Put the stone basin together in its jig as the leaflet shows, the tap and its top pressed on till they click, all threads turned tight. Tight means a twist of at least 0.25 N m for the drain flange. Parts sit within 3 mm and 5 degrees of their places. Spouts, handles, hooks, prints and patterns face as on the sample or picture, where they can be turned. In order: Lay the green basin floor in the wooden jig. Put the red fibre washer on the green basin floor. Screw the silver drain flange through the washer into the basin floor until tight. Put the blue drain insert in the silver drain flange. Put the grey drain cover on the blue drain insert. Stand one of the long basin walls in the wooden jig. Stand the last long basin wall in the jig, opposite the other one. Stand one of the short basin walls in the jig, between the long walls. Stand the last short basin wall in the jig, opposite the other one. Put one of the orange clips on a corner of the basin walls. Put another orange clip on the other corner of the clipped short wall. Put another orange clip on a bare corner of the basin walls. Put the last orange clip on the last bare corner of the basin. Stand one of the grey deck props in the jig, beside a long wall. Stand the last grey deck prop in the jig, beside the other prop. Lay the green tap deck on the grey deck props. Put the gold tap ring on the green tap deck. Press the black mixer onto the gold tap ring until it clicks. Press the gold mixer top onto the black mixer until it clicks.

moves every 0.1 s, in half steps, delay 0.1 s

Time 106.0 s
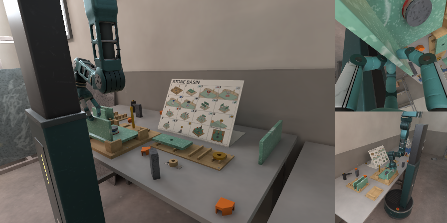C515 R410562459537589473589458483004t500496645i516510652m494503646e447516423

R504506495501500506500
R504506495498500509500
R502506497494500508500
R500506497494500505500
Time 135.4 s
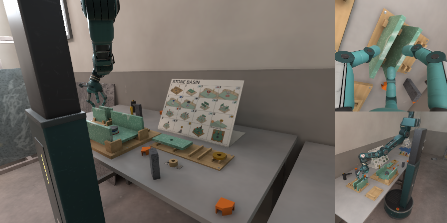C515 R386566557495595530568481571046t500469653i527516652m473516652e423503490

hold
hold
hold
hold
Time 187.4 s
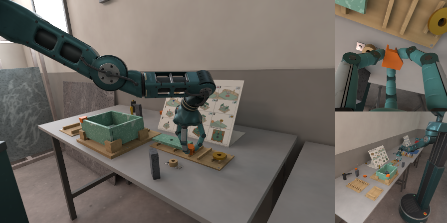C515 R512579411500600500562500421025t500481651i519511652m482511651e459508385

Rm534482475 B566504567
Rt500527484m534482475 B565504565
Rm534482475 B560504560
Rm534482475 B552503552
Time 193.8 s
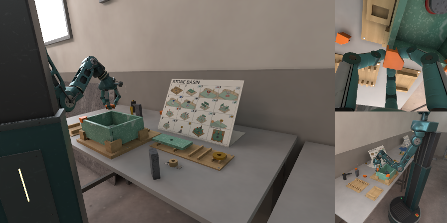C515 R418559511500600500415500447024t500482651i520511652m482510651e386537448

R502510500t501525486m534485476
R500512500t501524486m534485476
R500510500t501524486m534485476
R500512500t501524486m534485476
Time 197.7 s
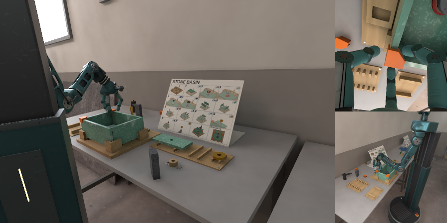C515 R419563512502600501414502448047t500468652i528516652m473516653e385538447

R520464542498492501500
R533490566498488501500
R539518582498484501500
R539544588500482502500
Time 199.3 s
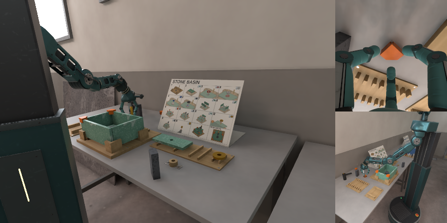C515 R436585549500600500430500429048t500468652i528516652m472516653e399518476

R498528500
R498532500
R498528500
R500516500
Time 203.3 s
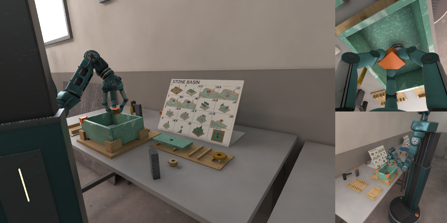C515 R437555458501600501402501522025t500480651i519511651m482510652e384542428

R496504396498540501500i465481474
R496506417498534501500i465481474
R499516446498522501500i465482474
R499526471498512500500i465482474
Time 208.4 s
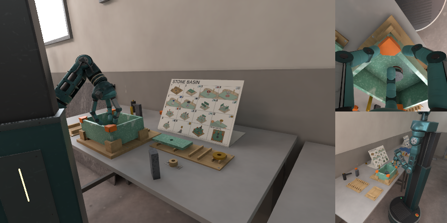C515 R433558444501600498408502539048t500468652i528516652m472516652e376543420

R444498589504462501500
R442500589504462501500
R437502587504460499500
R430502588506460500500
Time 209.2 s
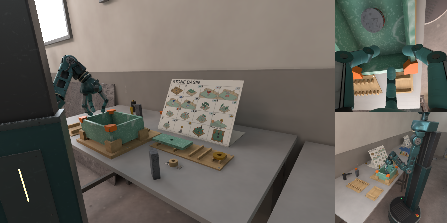C515 R404557482503600504402504482048t500468652i528516652m472516652e377542427

R406498571504466499500
R403498566504466501500
R400496561504466499500
R399496557504468499500
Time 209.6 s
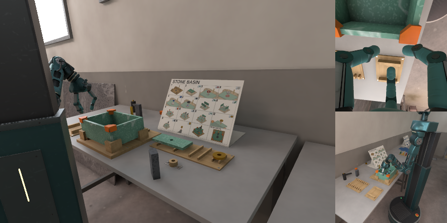C515 R385557496503600507409505458048t500468652i528516652m472516652e374541435

R402496553502470499500
R410496547502472499500
R431496536502478499500
R453498523502486500500
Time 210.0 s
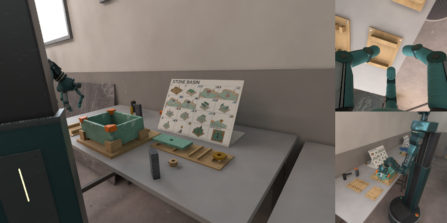C515 R365556506503600509420508440048t500468652i528516652m472516652e368539442

R477498511501492502500
R493500502
hold
hold
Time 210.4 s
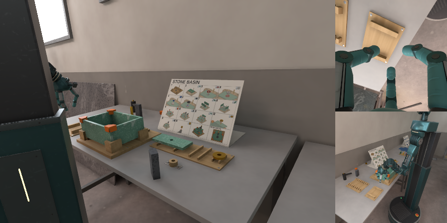C515 R360555508502599510424508436048t500468652i528516652m472516652e367539443

hold
hold
B501500498
B502500492
B504500484
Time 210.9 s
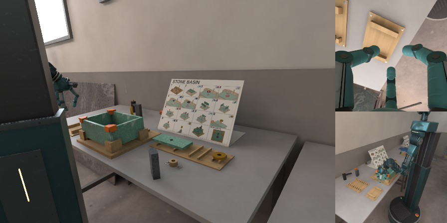C515 R361555508502599510423508436048t500468652i528516652m472516652e367539443

B507500474
R501500502 B509500466
B512500457
B513499450
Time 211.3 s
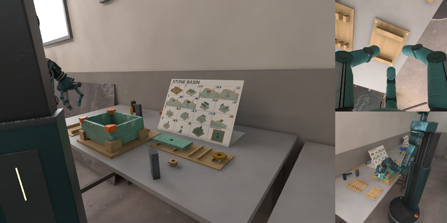C515 R369555513503599510418508443048t500468652i528516652m472516652e370539448

B515499443
R502500500 B517499437
B519499432
B520499426
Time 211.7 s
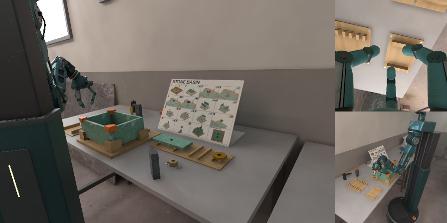C515 R386555520505599509410508458048t500468652i528516652m472516652e377539456

B521498422
B522498419
R502500500 B523498417
B523498416
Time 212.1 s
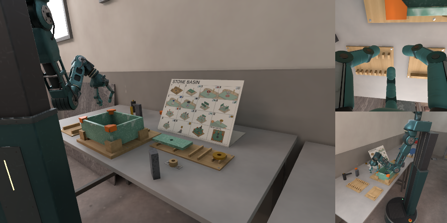C515 R412555525507599508403508479048t500468652i528516652m472516652e388539465

B523498414
B523498415
B523498417
B523498419
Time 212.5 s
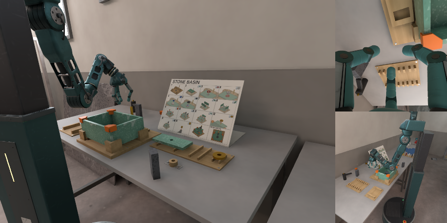C515 R440555524508599506400508504048t500468652i528516652m472516652e402539472

B521498423
B520498427
B519499431
B518499436
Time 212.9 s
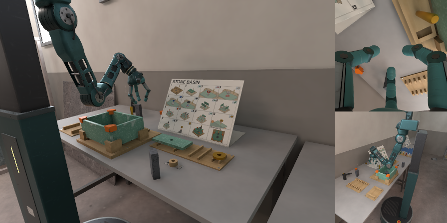C515 R464555517509599504404508526048t500468652i528516652m472516652e415539474

B515499442
B513499449
R497500500 B512499457
B510499465
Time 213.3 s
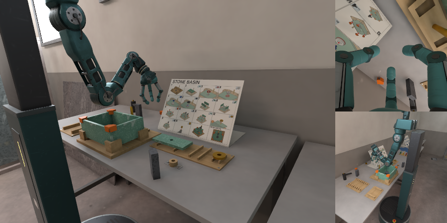C515 R480555508510599502409508542048t500468652i528516652m472516652e424539474

B507499473
B504499482
B502499490
R497498500
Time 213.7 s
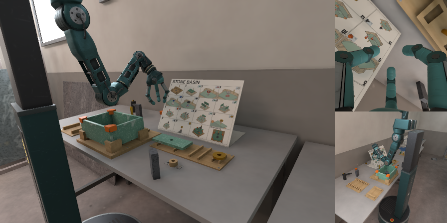C515 R486555504510599502413508548048t500468652i528516652m472516652e427539474

hold
hold
hold
R495500521500498500500 B500500500
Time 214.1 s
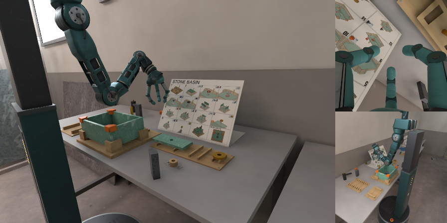C515 R486555504510599502413508548048t500468652i528516652m472516652e427539474

R489500543500496497500
R482502573500492497500
R479504595500490497500
R480506611498488496500
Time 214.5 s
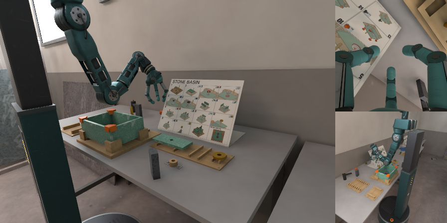C515 R484555512512599502412509546048t500468652i528516652m472516652e427538478

R485510614498486496500
R495514614500484497500
R502516614500484497500
R509520612500484497500
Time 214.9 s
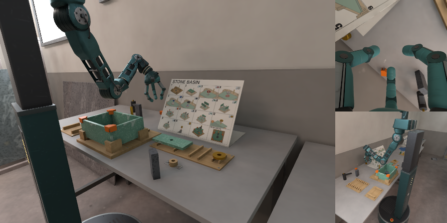C515 R481558538514599501407513535048t500468652i528516652m472516652e429532494

R513522613501482498500
R517524610500482500500
R518524609500482500500
R518524599498484499500
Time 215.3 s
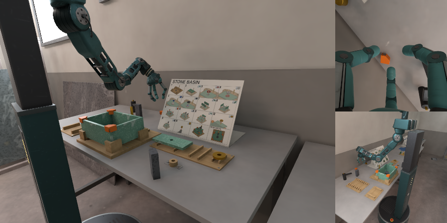C515 R484563562515599501404514523048t500468652i528516652m472516652e433521508

R518520584501486498500
R513514564501488498500
R510510544501492498500
R507506525
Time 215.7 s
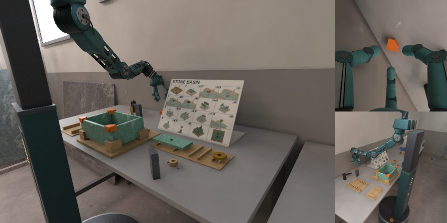C515 R486566577515599501402515515048t500468652i528516652m472516652e435511518

hold
R500500500502498501500
hold
R501500498
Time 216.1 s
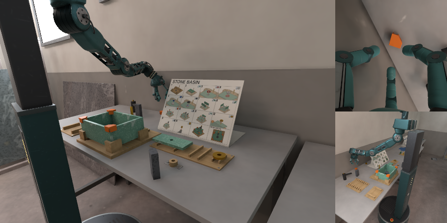C515 R487567580515599502402515512048t500468652i528516652m472516652e436508520

hold
hold
R500504500
R500516500e500516500
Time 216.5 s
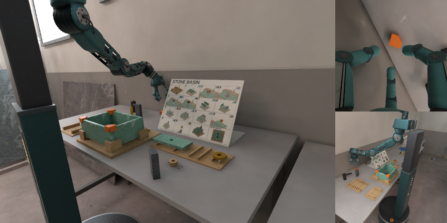C515 R487567580515599502402515512048t500468652i528516652m472516652e436508520

R500532500e499534502
R500548500e500544500
R502554501e499542502
R500550500e499542502
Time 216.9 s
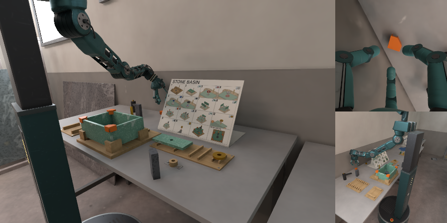C515 R487575580515599502402515512048t500468652i528516652m472516652e436516520

R500542500e500542500
R500536500e500544500
R500526500e498542499
hold
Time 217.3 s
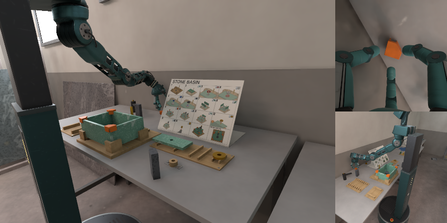C515 R487584580515599502402515512048t500468652i528516652m472516652e436525520

hold
hold
hold
hold
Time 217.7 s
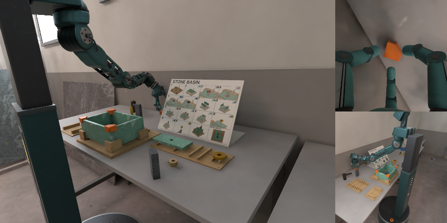C515 R487585580515599502402515512048t500468652i528516652m472516652e436526520

R500516500500502500500
R503530500
R503536500500502497500
R502530501500502497500
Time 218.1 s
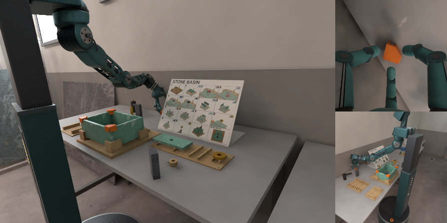C515 R487588580515599502402515513048t500468652i528516652m472516652e436525521

R500520500500502500500
R500506500
hold
hold
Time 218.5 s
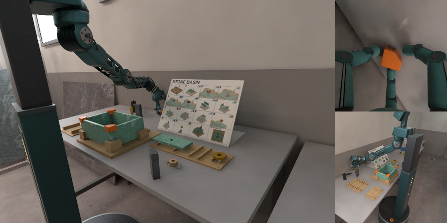C515 R488592580516599502402515514048t500468652i528516652m472516652e437522522

Rt500502500i498499500m502499500
Rt500507500i493496500m507496500
Rt500511500i490494500m510494500
Rt500511500i490494500m510494500
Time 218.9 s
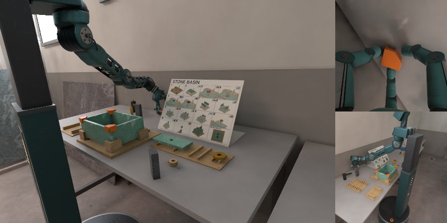C515 R488592580516599502402515514036t500474652i523513653m477513652e437522522

Rt500505501i496498500m504498500
Rt500507496i489494494m511494494
Rt500518490i475485484m525486484
Rt500529482i464479471m536479472
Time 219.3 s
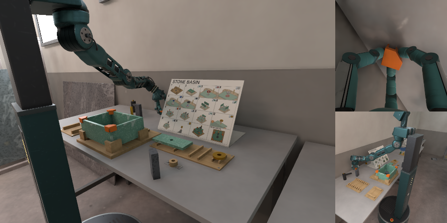C515 R488592580516599502402515514027t500479651i519511652m481511652e437523522

hold
Rt500526485m534481474
hold
hold
R500498500
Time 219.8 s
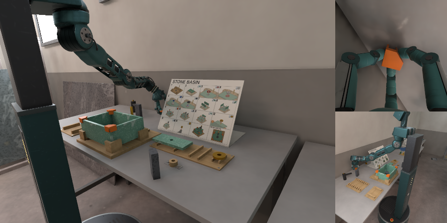C515 R488592580516599502402515514025t500480650i519511652m482510651e437523522

R500490500e498490499
R500478500e500476500
R500464500e500464500
R498454499e498462499
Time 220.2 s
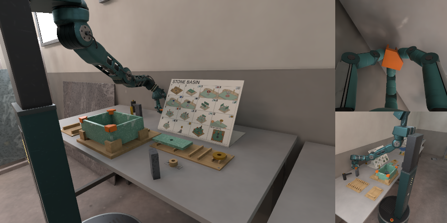C515 R488587580516599502402515514025t500480650i519511652m482510651e437519522

R498444499e498462496
R498450499e500460497
R500452500e500458500
R500460500e500458500
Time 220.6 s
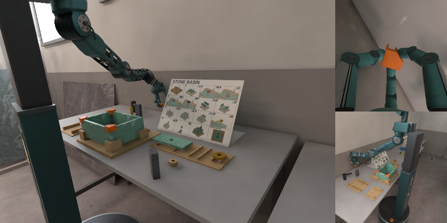C515 R487577580516599502402515514025t500480650i519511652m482510651e436510522

R502458501e500458500
R501462498e500460500
R501458498e500458500
R500458500m534482474e500458500
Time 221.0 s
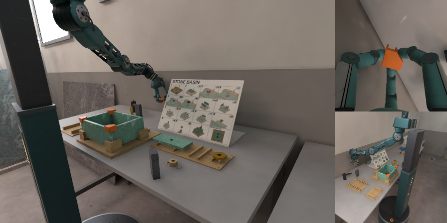C515 R488568580516599502402515514025t500480650i519511652m482510651e436502522

R500460500m534482474e500458500
R500460500m534482474e500460500
R500458500m534482474e500460500
R500460500i464479471m534482474e500460500
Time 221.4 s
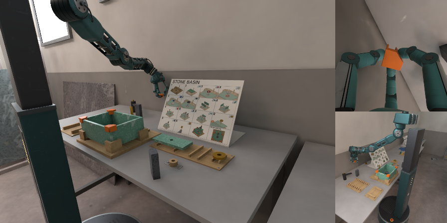C515 R488559580516599502402515514025t500480650i519511652m482510651e436493522

R500462500m534482474e500458500
R500460500m534482474e500458500
R500460500m534482475e500458500
R498466499m534482474e499456502
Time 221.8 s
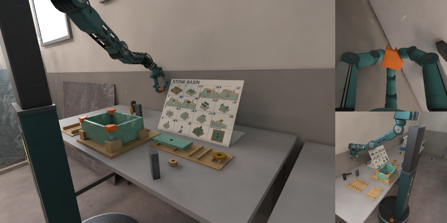C515 R488552580516599502402515514025t500480650i519511652m482510651e437486522

R500478500m534483474e500460503
R500490500m534483474e500478503
Rm534483475
Rm534483475
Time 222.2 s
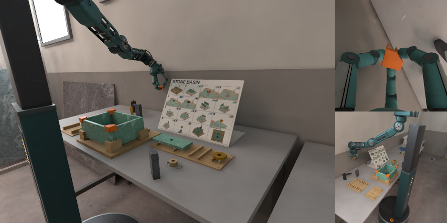C515 R487548580516599502402515514025t500480650i519511652m482510651e437479522

Rm534483475
Rm534483475
R500500497m534483475
R495500479500504500500m534483475
R491502457500510500500m534483475
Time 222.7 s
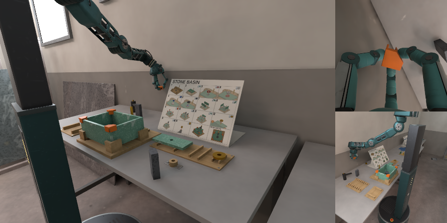C515 R487548580516599502402515515025t500480650i519511652m482510651e436482520

R483506424500518500500m534483475
R477506398499522502500m534483475
R472506377500526503500m534483475
R471506369499530502500m535483475
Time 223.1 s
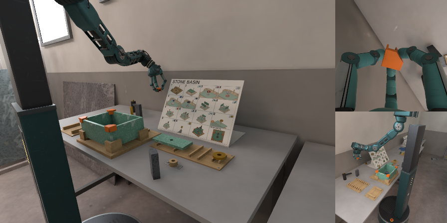C515 R484549566515599500404515525025t500480650i519511652m482510651e432494509

R470510363499532502500m535484475
R469510365499532502500m535484475
R469510365499532502500t501525486m535484475
R470508363497532500500m535484475
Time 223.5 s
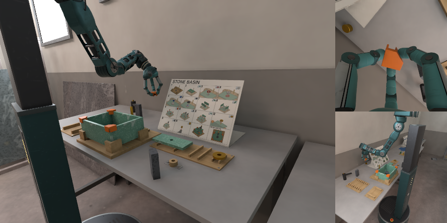C515 R478551538514599498412514545025t500480650i519511652m482510651e426508489

R470508363498530499500m535484475
R470510363498530499500m535484475
R470510363497532500500m535484475
R471510366497532500500m535484475
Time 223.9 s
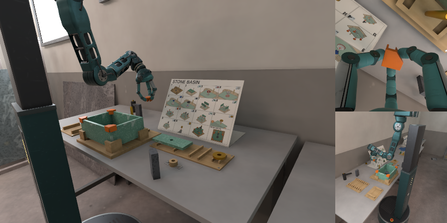C515 R471553506513599494426514566025t500480650i519511652m482510651e415516464

R471510371498530499500t501525486m535484475
R471508379498528499500t501525486m535484475
R476508397497524500500t501525486m535484475
R482510418497518500500t501525486i463479470m535484475
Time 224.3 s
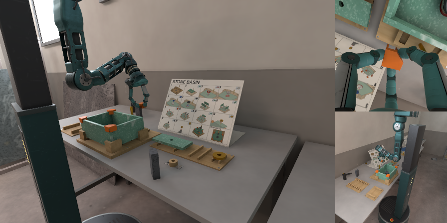C515 R464555479512599492441514580025t500480650i519511652m482510651e403516450

R488520447498512499500t501525486m535484475
R495526472498506499500t501525486m535484475
R498520489t501525486m535484475
R500508497t501525486m535484475
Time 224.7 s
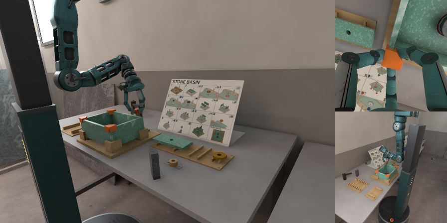C515 R462559469511599490447515584025t500480651i519511652m482510651e398515446

R500500500498500499500t501525486m535485475
Rt501525486m535485475
Rt501525486m535485475
Rm535485475
